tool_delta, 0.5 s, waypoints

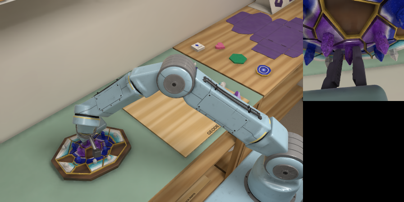R -251 838 679, -21 95 23, -73 0 -69, 19. Base. Camera 884, 0 68 73, 100 0 0

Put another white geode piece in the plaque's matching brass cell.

R495501482500500500500 B500500500
